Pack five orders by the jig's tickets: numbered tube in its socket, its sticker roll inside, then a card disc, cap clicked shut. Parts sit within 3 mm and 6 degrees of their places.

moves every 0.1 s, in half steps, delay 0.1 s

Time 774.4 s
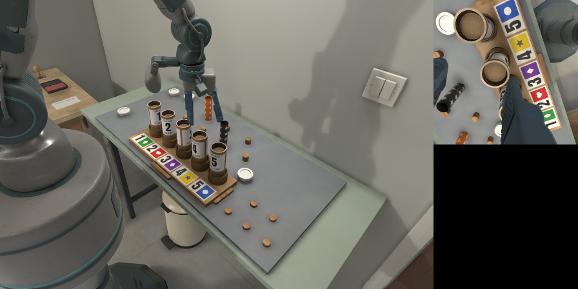C540 R482615415501600500400501492066e433476381

R415510574501502501500
R416512572501502501500
R416512572501502501500
R416512575501502501500
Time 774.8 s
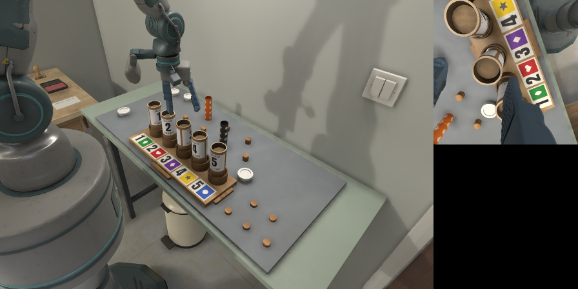C540 R464617431501600500400501493066e427476388

R416510575501502501500
R416510575501502501500
R418512574
R418512574503502503500
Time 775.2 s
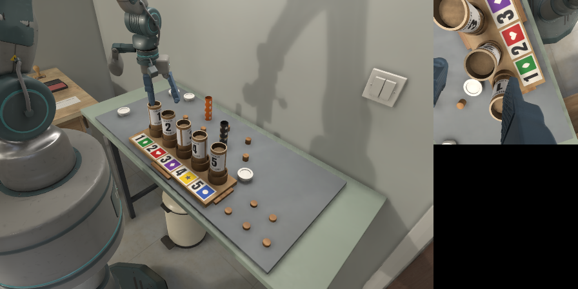C540 R444620449501600499400501495066e421478398

R418514574503504503500
R418516574
R418520574501502501500
R419522572501502501500
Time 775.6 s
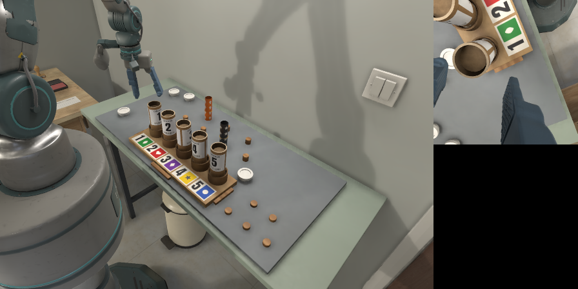C540 R429624464501600500400501497066e414483409

R420526571501502501500
R420530571
R423536571501502501500
R425544569
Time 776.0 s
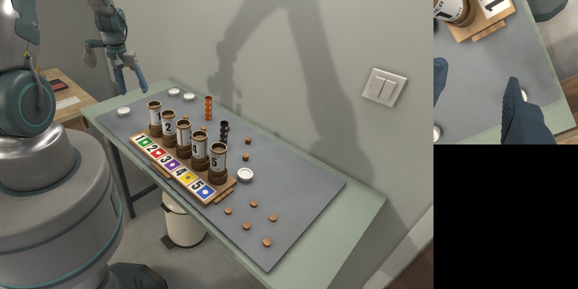C540 R412630479501600499400501498066e407490421

R429554565501502501500
R435564557503502503500
R449574546503502503500
R463580534
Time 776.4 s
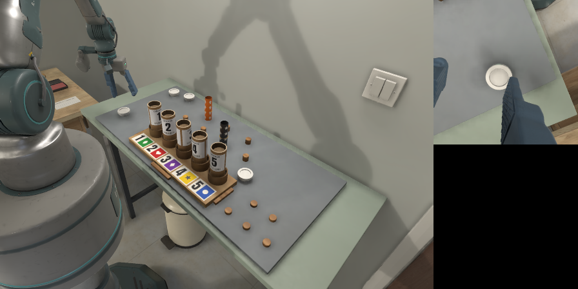C540 R398646493500600499400500500066e400503435

R477570519
R490552507
R497526500
hold
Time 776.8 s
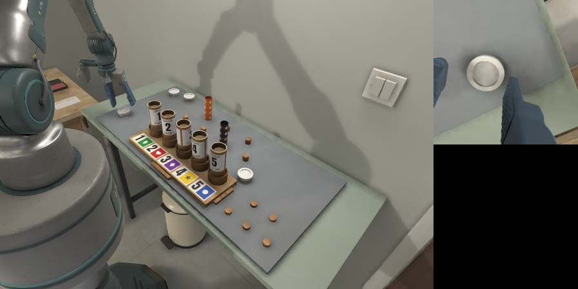C540 R396655495500600500400500500066e398511441

hold
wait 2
R500498497
R501498496
hold
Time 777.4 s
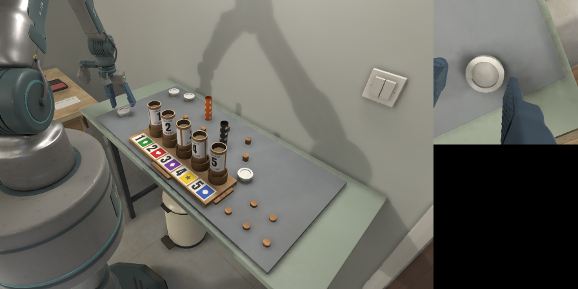C540 R396655495500600500400500500066e398511441

hold
hold
R499516499
R500534497
R500538497
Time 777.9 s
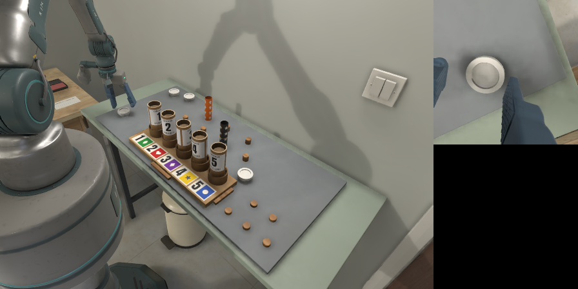C540 R396659495500600500400500500066e398514443

R503528497
R503514497
hold
hold
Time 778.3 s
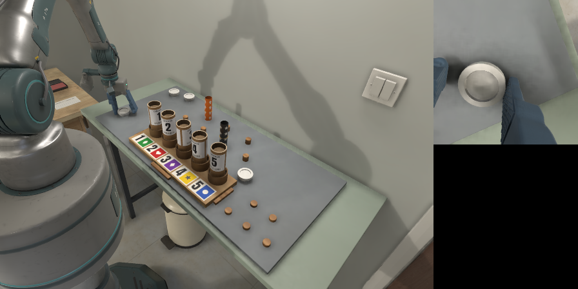C540 R397664495500600500400500500066e398517445

R499496499
R499496499500500500477
hold
hold
hold
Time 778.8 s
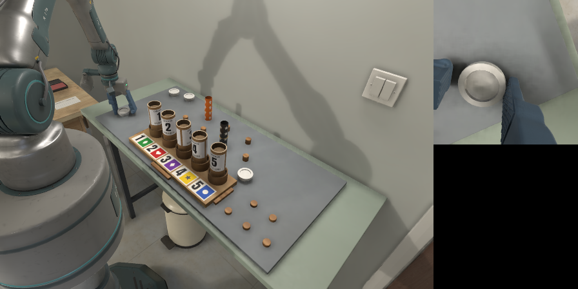C540 R397663495500600500400500500050e398517445

R500494497
R501470496
R505442491500500500492
R518418481
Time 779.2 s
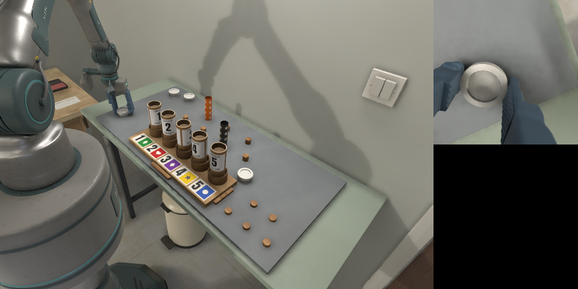C540 R397660494500600500400500500050e399513442

R531408469
R545408460
R554416451
R562426443
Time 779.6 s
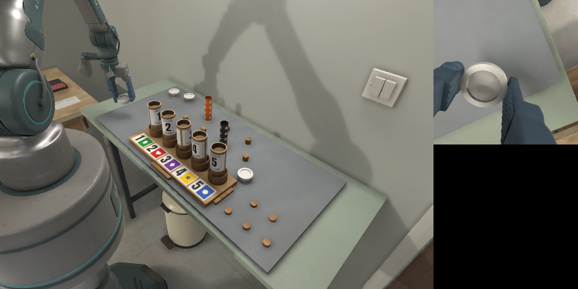C540 R406639486499600501400499500050e404497430

R567436440
R571444435
R573450434
R577454432
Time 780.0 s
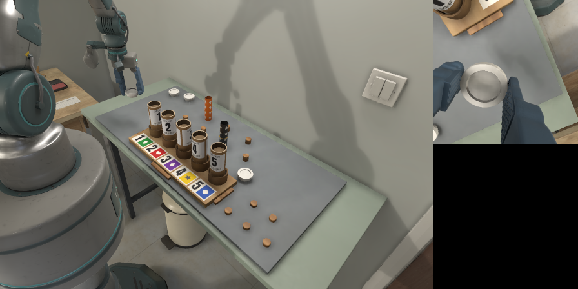C540 R419628475499600501400499500050e412487416

R577460432
R573470437
R565482443
R547498459
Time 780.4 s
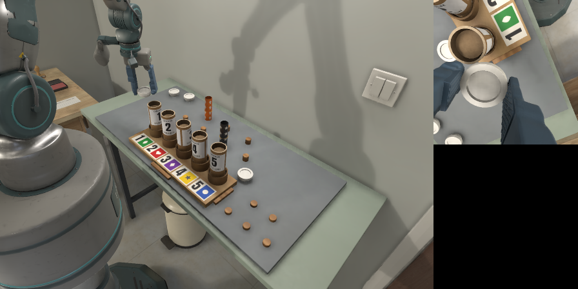C540 R435621461499600501400499500050e418481405

R527510474
R511510488
hold
hold
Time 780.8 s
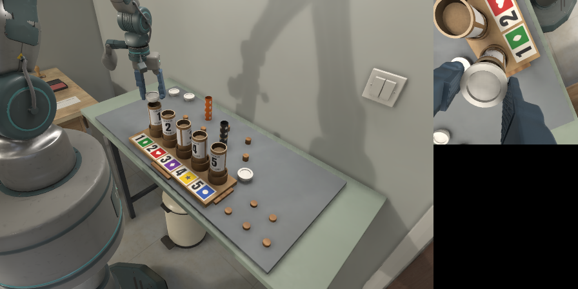C540 R440622457500600500400500500050e420481405

hold
hold
R500508497
R503518497503500500500
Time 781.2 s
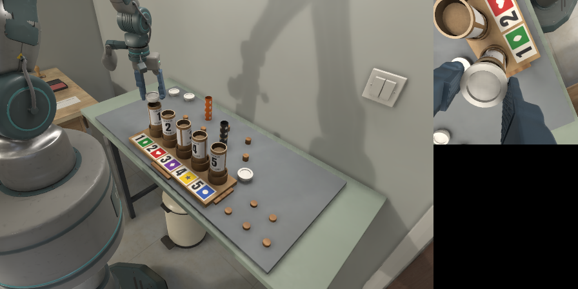C540 R440623457500600500400500500050e420481405

R501522496
R500520497
R499520499
R499522499
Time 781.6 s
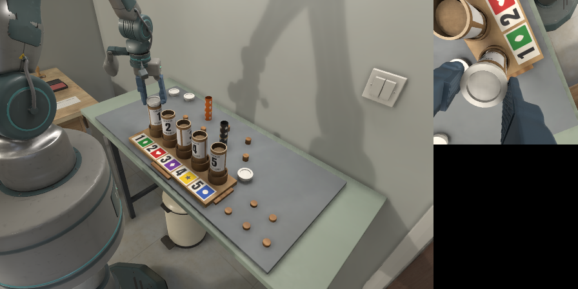C540 R441628457500600501400500500050e421484408

R500526497
R500524497
R498522496
hold
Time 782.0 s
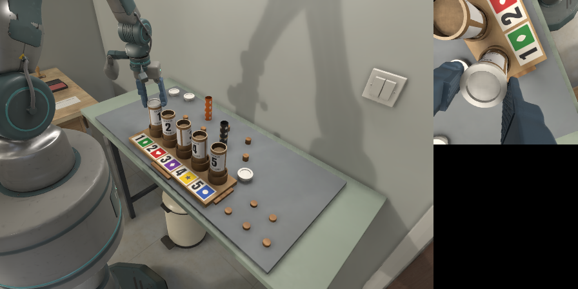C540 R441630457502600502400502500050e422485410

R497510497499500504500
R498500496499500501500
R498492496
R498484496
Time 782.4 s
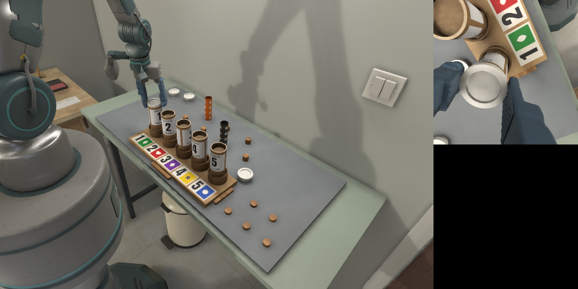C540 R441630457502600501400502500050e421484410

R498484496
hold
hold
R499496499
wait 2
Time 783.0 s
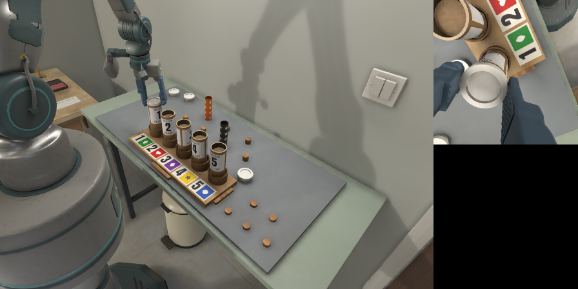C540 R441628457502600501400502500050e421484408

R498496496
hold
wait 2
R497500497501500499500
R497506497
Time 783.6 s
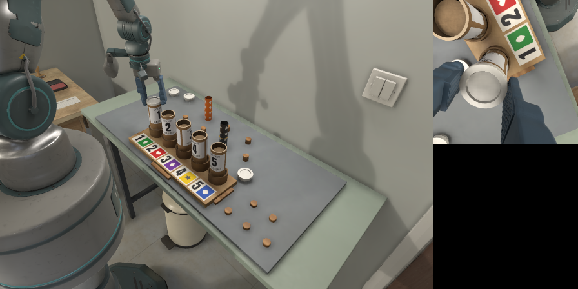C540 R441628457502600501400502500050e421483408

R497508497501500499500
R498508496
hold
hold
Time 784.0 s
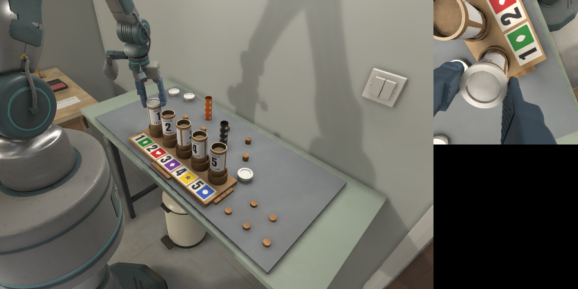C540 R440630457503600502400503500050e421484409

hold
hold
R500498497500500500516
hold
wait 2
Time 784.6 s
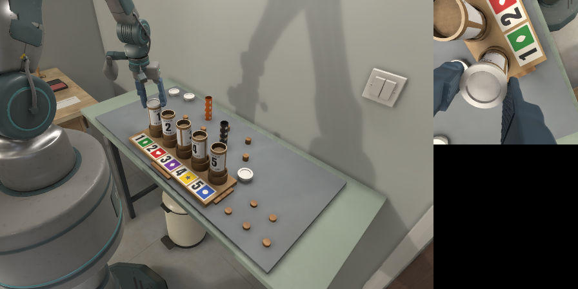C540 R441630457503600502400503500066e421484409

hold
hold
R499494499
R497470497
R496446499
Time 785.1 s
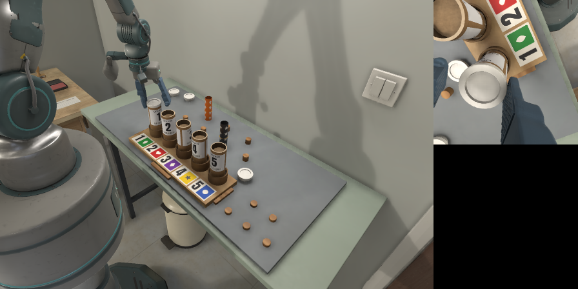C540 R441629457502600501400502500066e420483408

R497438506
R505446521
R514474543
R521504563
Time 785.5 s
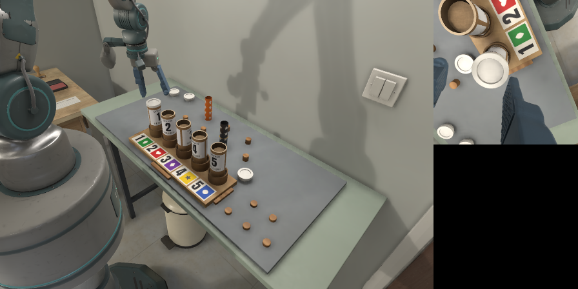C540 R441618460503600502400503500066e418480404

R524530577
R526542587
R527548588500500500500
R529550590
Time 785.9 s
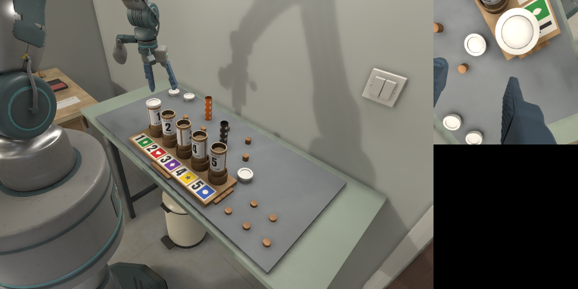C540 R447625478502600501400502500066e424492419

R529550590501500501500
R529550590
R530550591501500501500
R529550590
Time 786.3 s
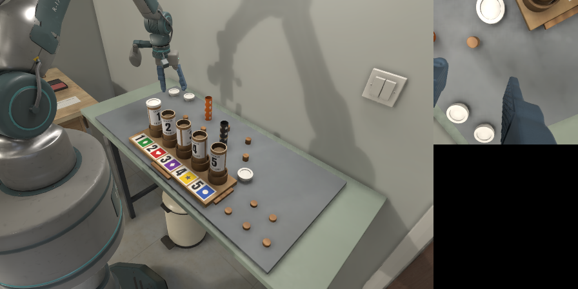C540 R453636497501600500400501500066e429508434

R529550590
R529550590
R528548587503500500500
R527544580
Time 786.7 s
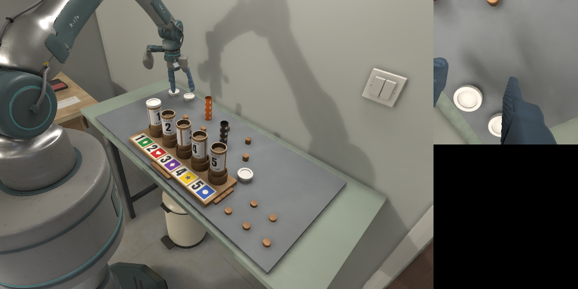C540 R459648517500600499400500500066e433530446

R519534562
R513522542
R506508520503500500500
R502500504
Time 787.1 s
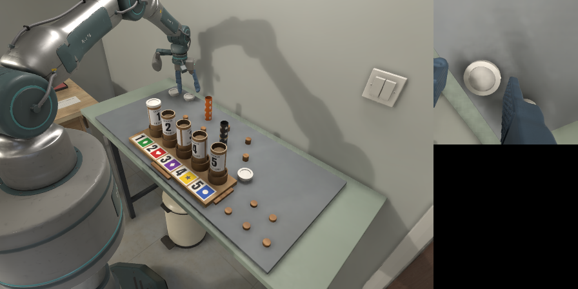C540 R463655530500600500400500500066e435544451

hold
R500496497500500500500
hold
hold
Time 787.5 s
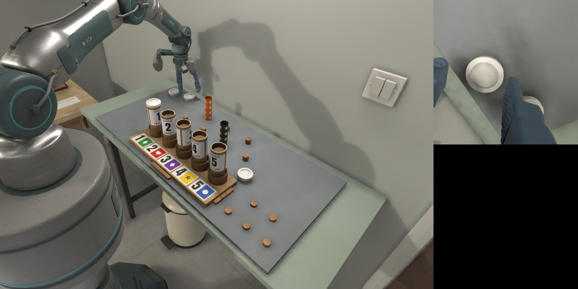C540 R463655530500600500400500500066e435545451

R499516499
R500534500
R501540499
R503530497
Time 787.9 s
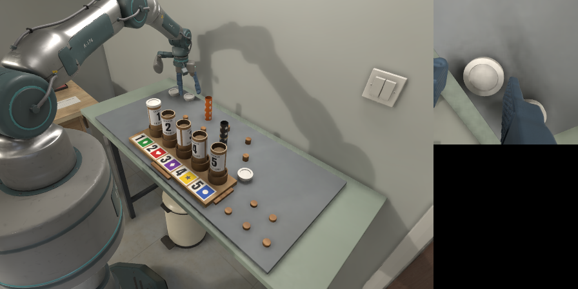C540 R464660530500600500400500500066e435550452

R503514494
R501502496
hold
hold
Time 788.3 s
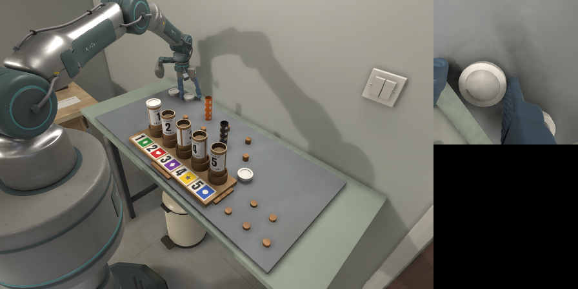C540 R464663530500600500400500500066e436552452

R497496497500500500478
hold
hold
hold
hold
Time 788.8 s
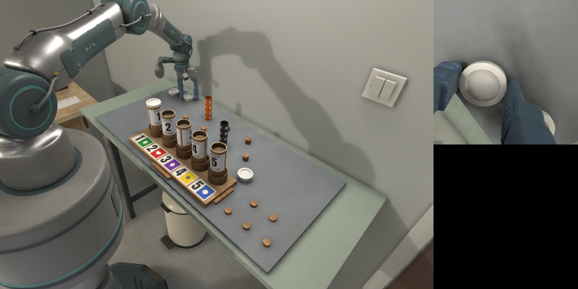C540 R464663530500600500400500500050e436552452

hold
R500482494
R498454490500500500490
R498426479
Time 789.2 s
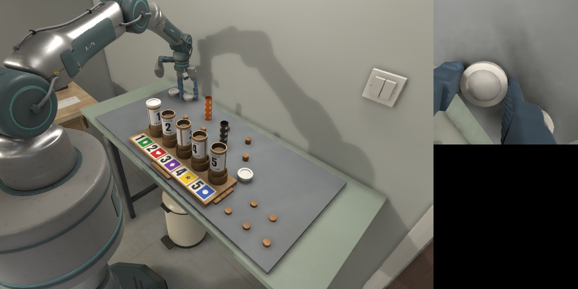C540 R464657529500600500400500500050e435548451

R494410459
R494408439500500500500
R492414421
R490426408
